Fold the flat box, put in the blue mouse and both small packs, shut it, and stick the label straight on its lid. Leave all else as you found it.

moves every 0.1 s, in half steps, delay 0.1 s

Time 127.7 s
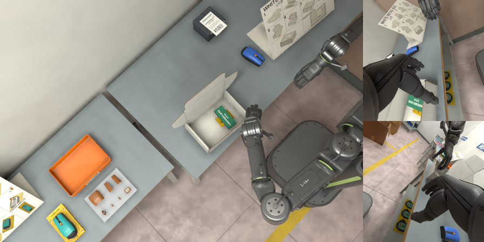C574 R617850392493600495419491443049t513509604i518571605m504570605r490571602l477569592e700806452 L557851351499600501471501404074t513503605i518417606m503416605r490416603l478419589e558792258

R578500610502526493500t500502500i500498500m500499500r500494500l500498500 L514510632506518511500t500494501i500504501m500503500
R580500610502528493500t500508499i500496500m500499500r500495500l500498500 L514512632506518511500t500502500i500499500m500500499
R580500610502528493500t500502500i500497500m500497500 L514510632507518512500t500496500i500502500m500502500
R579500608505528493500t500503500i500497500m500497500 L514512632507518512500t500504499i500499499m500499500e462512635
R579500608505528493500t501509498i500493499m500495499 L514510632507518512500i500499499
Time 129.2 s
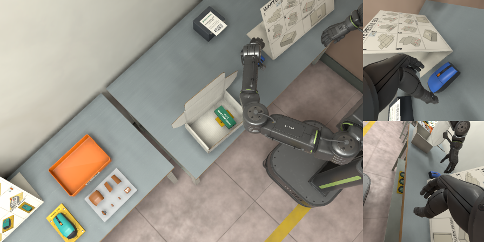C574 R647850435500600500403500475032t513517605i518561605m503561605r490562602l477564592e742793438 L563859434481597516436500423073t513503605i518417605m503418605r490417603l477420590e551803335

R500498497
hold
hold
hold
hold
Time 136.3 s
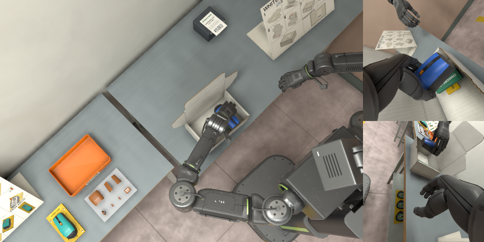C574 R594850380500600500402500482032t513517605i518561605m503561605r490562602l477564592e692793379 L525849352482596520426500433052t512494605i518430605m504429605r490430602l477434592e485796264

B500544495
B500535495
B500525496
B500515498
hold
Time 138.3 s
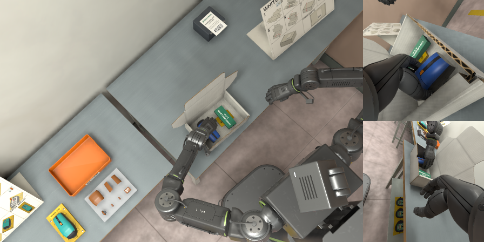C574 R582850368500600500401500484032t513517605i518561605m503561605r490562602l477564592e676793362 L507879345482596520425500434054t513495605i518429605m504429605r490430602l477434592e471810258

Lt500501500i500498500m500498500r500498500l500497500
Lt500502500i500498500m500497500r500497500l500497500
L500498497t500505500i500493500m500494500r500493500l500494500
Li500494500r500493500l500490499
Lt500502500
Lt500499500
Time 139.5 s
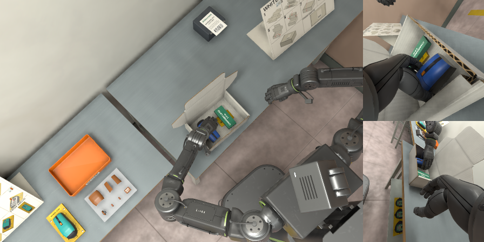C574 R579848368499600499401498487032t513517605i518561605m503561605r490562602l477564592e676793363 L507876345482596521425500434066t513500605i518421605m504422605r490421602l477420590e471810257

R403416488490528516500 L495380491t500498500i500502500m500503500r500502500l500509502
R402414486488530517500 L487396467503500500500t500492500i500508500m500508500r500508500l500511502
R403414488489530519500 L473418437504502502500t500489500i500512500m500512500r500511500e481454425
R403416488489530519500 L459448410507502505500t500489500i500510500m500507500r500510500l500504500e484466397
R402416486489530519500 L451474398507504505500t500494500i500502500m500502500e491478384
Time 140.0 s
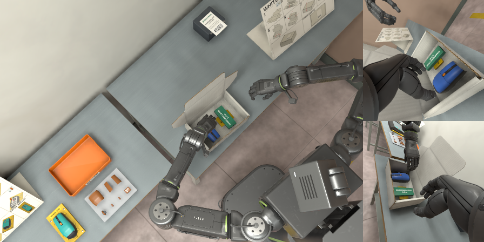C574 R556829365485599492402486511032t513517605i518561605m503561605r490562602l477564592e660794374 L503853337480595523424500435046t513490605i518432605m504432605r490431602l477431592e467798245

R402416489489530519500 L448510413507504505500t500501500i500501500m500502500r500501500l500501500
R402416489491530518500 L450538438t499500500i500501500m500501500r500501500
R403418491490530516500 L465546466503502503500t500490498i499507499m500504499
R403418491488530517500e399476527 L480536485t500498500i500502500m500502500
R401418492489532519500 L496526495t500495500i500503500m500503500
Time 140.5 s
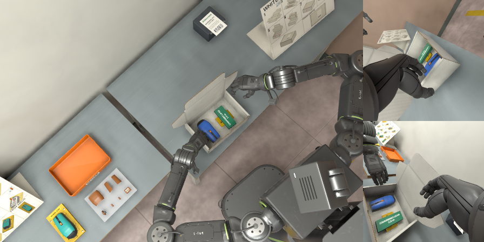C574 R537813363473596490408477531032t513517605i518561605m503561605r490562602l477564592e644793380 L495857325479594527423501436037t513484604i517436605m504434605r490433602l477432592e467798231

R403422494489534522500 L500520497t500504500i500498500m500500501
R398428500488538523500 L502516496t500502500m500499500
R395442510484542525500 Li501497501
R400470529483548527500 L499514498i501496501
R414498540483550527500
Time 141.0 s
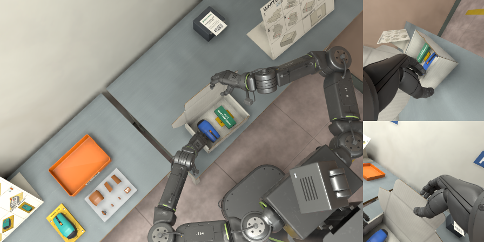C574 R514797363456589489424469557032t513517605i518561605m503561605r490562602l477564592e621788382 L495859325479594528423502436038t513486604i516437604m504434605r490433602l477432592e467799230

R445510537488536520500 Li502496501
R473510521494520512500 Li502496501
Li503496502
Li503495502
hold
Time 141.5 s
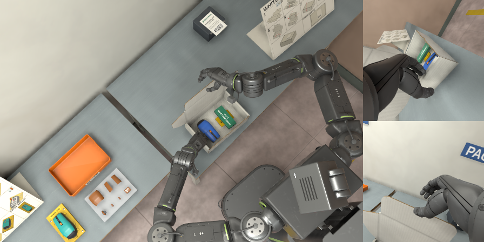C574 R505798368445583493440466573032t513517605i518561605m503561605r490562602l477564592e611792381 L495859325479594528423502436039t513487604i516436605m504434605r490433602l477432592e467799230

Li503494501
Li504494501
hold
R501500504 Li504494501
Li505493501
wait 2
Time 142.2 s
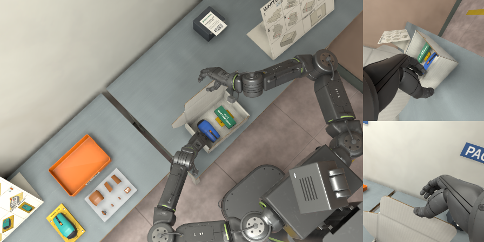C574 R504798369445583493440466572032t513517605i518561605m503561605r490562602l477564592e611792381 L494859325479594529423502436039t513487604i517436605m504434605r490433602l477432592e467799230

hold
R503524500t500506500i500496500m500496500r500494500l500496500 Li505492501
R506548501e511520501
R507568499i500496500m500496500r500494500l500496500
R507568499501500502500t500505500i500496500m500496500r500494500l500495500
R509550495504500505500t500504500i500496500m500496500r500494500l500495500 Li504492501
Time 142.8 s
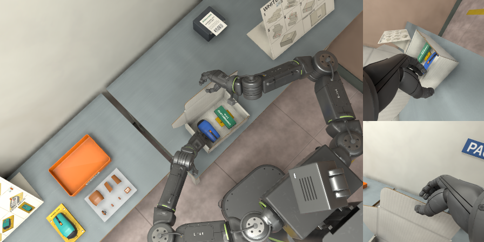C574 R505808369445583494440466572021t513523605i518556605m503557605r490555603l476559592e613796381 L494859325479594529423502436039t513487604i518436605m504434605r490433602l477432592e467800230

R511526491509500508500t500504500i500496500m500496500r500494500l500494500 Li504491501
R513510487513500510500t500505500i500496500m500495500r500494500l500494500
R513504484514500512500t500505500i500496500m500495500r500494500l501494500
R513506484520500515500t500505500i500496500m500495500r500494499l501494500
R515510483523500520500t500505500i500496500m500495500r500495499l500499500 Li504491501
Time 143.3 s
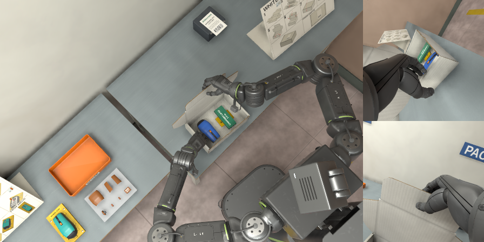C574 R507811367439580500443457570008t513530605i518551605m503550605r490546603l477551592e615800381 L494859325479594529423502436039t513487604i518435605m504434605r490433602l477432592e467800230

R516512482528500522500t500505500i500496500m500495500 Li504490501
R516514482527500524500t499500500i500495500m500495500e518538493
R515518483528500526500t499502499i500499500m500497500r500499500l500499500
R513522487531500526500t500507498i500497499m500500499
R513526487531500526500t501513496i499496498m500500499
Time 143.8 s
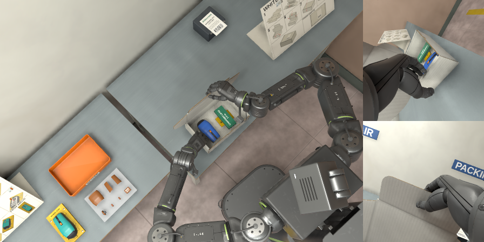C574 R510813363427567515452435558002t513531605i518548606m503544605r489542602l477551592e619807380 L494859325479593529423502436040t513487604i517435605m504434605r490433602l477432592e467799230

R511528488533500528500t501516494i499494497m500499498l501497499 Li505490501
R508538491536502532500e515566477
R506548495540502537500t500510496i500495498m500498499r500498499l500498500e516574472
R503556497541500539500t500502500i500498500m500499500r500499499l499500500e513574469
R503560497536500535500t499496501i500501500m501500500r500500499l499503501e509568470 Li505490500
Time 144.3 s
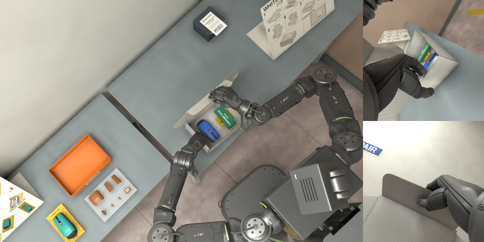C574 R512817361415543531468413537000t515537603i517548605m503547605r489545603l477550592e622819377 L494859325479593529423502436040t513487604i517435606m504434605r490433602l477432592e467799230

R503564495527498527500t499494501i500501500m500500499r501499499l500503500
R504564492517498517500t499497500i500499499m500498499r501497499l500502500
R502558496509498508500t500498500i500498499m500496498r501494498l500501500
R498546501t500496500i500502499m500499498r501497498l500504500
R495540504500500500500t500489500i500509500m501505498r501503497l501507500
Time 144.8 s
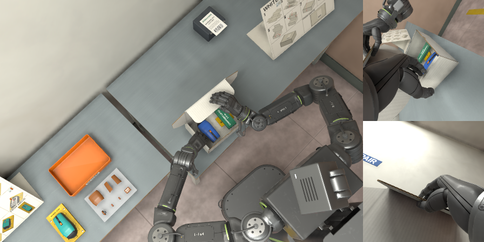C574 R513827360410523536483403520008t514531604i517550605m502554607r488555605l477553592e624830372 L494859325479593529423502436039t513487604i517435605m504434605r490433602l477432592e467800230

R497532503496500498500t499494500i500504500m501497497r502496496l500503500 Li506489501
R513496482484500490500t499490500i500507501m501499497r502499497l500504499
R535454457471500480500t499490500i500509500m501503497r502501497l500507500e517478512
R554424433462500472500t500486500i500514500m501510498r501507497l500516499e518466519
R562420424463500470500t500485500i500517500m501515499r501510498l500515500e507472515 Li505488500
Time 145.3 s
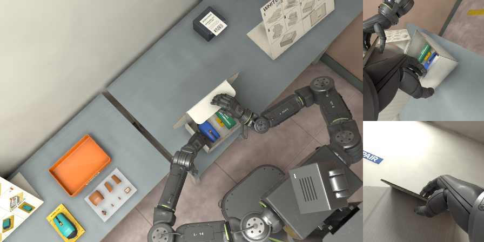C574 R515826356412532534477407528031t513517605i517562605m503561604r490562602l477563592e625831371 L494859325479594529423502436040t513487604i518435605m504434605r490433602l477432592e467800230

R548444441475498479500t500487500i500514500m500515501r500514500l500511499e501486507
R526472469487498487500i500507500m500509501r499509501e498496501
Rr499506501l500503499
R503498500t500498500
Li504489501
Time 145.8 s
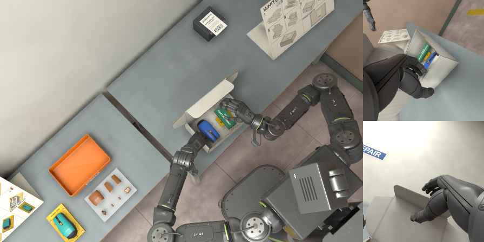C574 R523817347416547528466415541062t513503605i517577605m504577605r490577602l477578591e626827373 L494859325479594529423502436040t513487604i518434605m504434605r490433602l477432592e467799230

hold
R508502519491504489500
R514508550475512466500
R533506579465514444500e525420534
R555498591462512430500e550392540
R582492586470496427500r499499501
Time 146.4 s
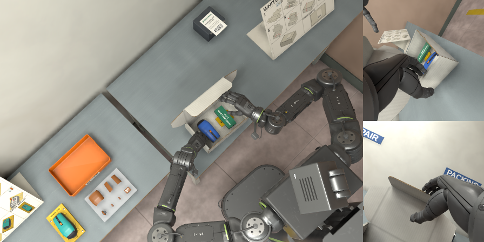C574 R526819356430567525453430554063t512502605i517577605m504577605r490578601l477579590e628822376 L494859325479593529423502436040t513487604i518434605m504434605r490433602l477432592e467799230

R604492565482476427500r499498501
R608498545494452435500
R598504526505436445500m499500501
R577510523509428454500 Li504488500
R554512529513424462500
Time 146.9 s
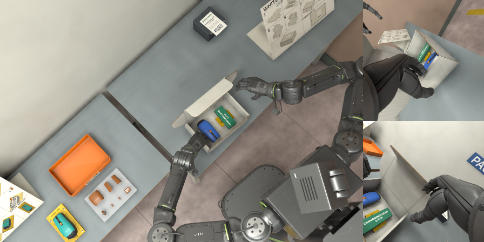C574 R547820367466594508414466539062t512502605i517577605m504577605r489577602l477579590e651799377 L494859325479593529423502436039t513487604i518435605m504434605r490433602l477432592e467799230

R537514537517422466500r500501500
R527514543520420471500
R517518543524420478500
R511520542528418487500 Li505487501
R503524542533420497500
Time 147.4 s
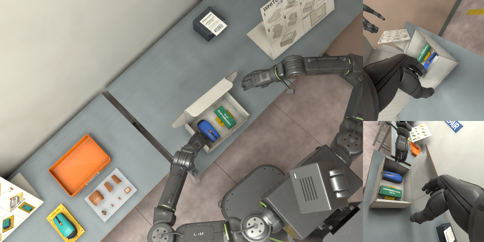C574 R555824376484598510404487475062t512502605i517577605m503577606r489577602l477579590e656794375 L494859325479594528423502436040t513487604i518435605m504434605r490433602l477432592e467799230

R497526541537422508500
R489526540539424520500
R483528539538426528500
R479528538538428534500e481526505
R476528537538430538500 Li505487500
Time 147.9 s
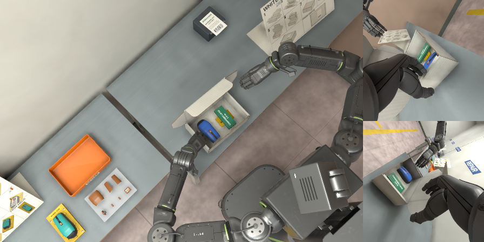C574 R552829384466592521430490429062t512502605i517577605m503577606r489577602l477579590e653798376 L494859325479594529423502436040t513487604i518435606m504434605r490433602l477432592e467799230

R472530538538432541500
R466536538537432542500
R451550534530442535500
R432570527520462522500 Li505486500
R432568511512482511500t500505500i500495500m500495500r500495500l500495501
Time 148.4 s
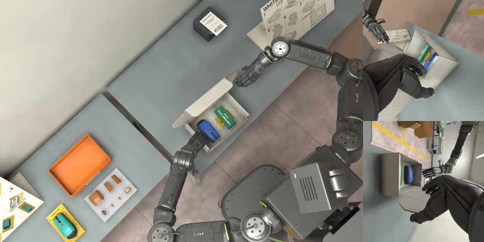C574 R541838392431571515476498403062t512502605i517577605m503577606r489577602l477579590e642809378 L494859325479594528423502436040t513487604i518435605m504434605r490433602l477432592e467800230

R457548488t500510500i500489500m500489500r500490500l500489501
R487520472t500511500i500489500m500488500r500489500l500489501
R510506461502504499500t500510500i500489500m500489500r500488500e527494496
R519500457500506500500t500497500i500495500r500495500l500495500
R518500449500508500500t500499500i500499500m500499500r500494500l500494500
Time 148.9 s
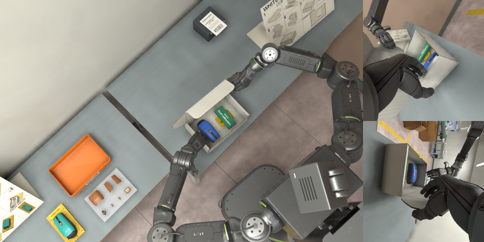C574 R537844388430569516477500403040t513511605i517563605m503563606r489564603l477567592e638812378 L494859325479594529423502436040t513487604i518435605m504434605r490433602l477432592e467799230

R513496446499512498500t500505499i500500499m500500499r500496500
R505494445498514494500t500513499i500497499m500499499
R496494444498512494500t500516498i500495499m500498499
R489496448499508496500
R481498451t500513498i500494499m500495499r500496500l500496500
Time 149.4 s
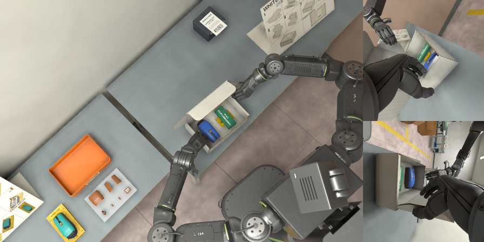C574 R539843377433571522469500405032t514515604i517559604m503561605r489559603l477561592e645810377 L494859325479594528423502436040t513487604i518435605m504434605r490433602l477432592e467799230

R473498457t499512498i500494499m500495499r500495500l500495500 Li504485500
R464498462m500495500r500495500l500495500
R455498467t498497501i500506501m500503501r500505500l500505500e456502509
Rt498494502i500507502
R502500499t498494502
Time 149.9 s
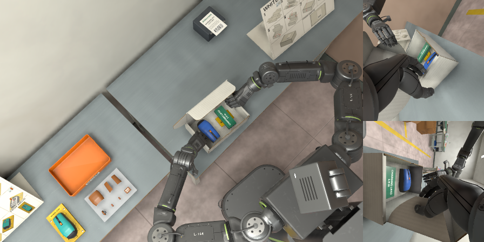C574 R532843368434572522468500405025t513520604i517557604m503558605r489557603l477559592e640810378 L494859325479594528423502436040t513487604i518435605m504434605r490433602l477432592e467799230

R533502522
R549502542
R554496549t499496499i500505500m500505500r500504500l500504500 Li505486500
R559490545t499495499r500505500l500505500
R567484539t500496499
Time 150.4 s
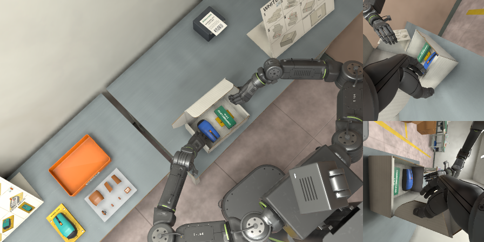C574 R538843374434572522468500405036t512514605i517563606m503563605r489563603l477565592e644809377 L494859325479594528423502436040t513487604i517434605m504434605r490433602l477432592e467799230

R572480535t501500500
R561482528
hold
hold
R504500502
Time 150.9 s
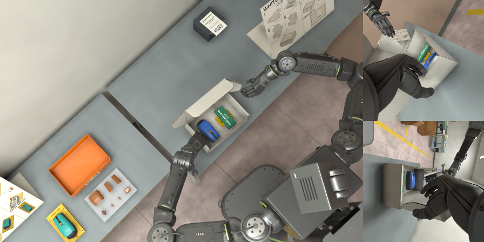C574 R550839380434572522468500405040t513513605i517565606m503565605r489566603l477568592e655806374 L494859325479594528423502436040t513487604i518434605m504434605r490433602l477432592e467799230

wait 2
Li505486501
hold
R501506494495508494500 L505494496497502503500t500506500i506480499m500495500r500495500l500494500
R499520483489524483500e500490503 L507456489500506503500t500511500i506473496m500489500r500489500l500490499
R497532471483538475500e498486504 L498428491508516507500i506472495
